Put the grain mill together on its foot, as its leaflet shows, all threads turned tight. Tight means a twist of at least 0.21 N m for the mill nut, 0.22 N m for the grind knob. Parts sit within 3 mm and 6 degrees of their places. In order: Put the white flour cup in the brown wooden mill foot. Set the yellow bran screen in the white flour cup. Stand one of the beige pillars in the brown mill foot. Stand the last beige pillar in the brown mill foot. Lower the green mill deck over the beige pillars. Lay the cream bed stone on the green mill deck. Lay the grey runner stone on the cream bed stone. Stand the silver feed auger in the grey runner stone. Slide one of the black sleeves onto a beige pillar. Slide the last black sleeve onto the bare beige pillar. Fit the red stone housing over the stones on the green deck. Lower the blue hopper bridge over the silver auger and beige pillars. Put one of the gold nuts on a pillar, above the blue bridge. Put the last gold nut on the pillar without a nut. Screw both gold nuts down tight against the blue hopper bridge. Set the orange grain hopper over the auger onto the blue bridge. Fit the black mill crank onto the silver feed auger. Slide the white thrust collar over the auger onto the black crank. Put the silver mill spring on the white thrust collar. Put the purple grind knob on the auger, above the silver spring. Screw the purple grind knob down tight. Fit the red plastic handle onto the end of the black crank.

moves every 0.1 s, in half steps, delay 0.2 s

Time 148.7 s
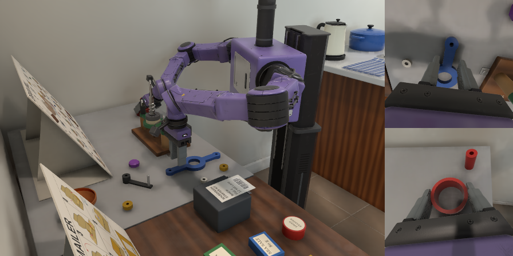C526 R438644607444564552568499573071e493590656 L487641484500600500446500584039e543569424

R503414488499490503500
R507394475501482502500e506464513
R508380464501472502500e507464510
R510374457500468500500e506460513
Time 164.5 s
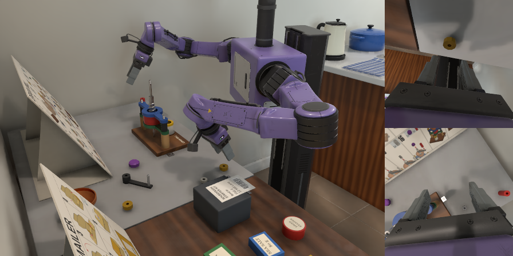C526 R433599576450586491484501599082e490583653 L527637485541587528444499583047e570577418

L500502500498500501500
hold
hold
L500518500
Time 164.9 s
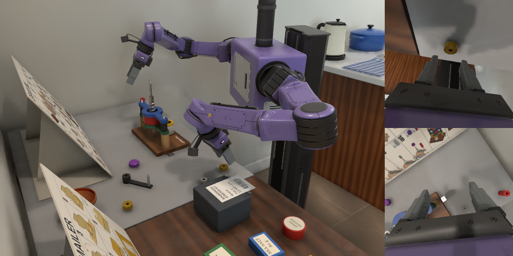C526 R433599576450586491484501599082e490583653 L527640485541587528445499584047e569577418

L499536498499502498500
L499548498
L499542498
L500528500
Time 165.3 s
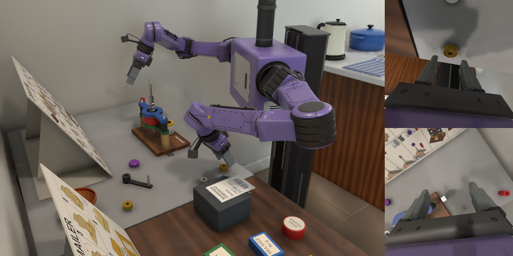C526 R433599576450586491484501599082e490583653 L527643485542587527445500584047e568577418

hold
hold
L500500500499500503460
L500500500501500502460
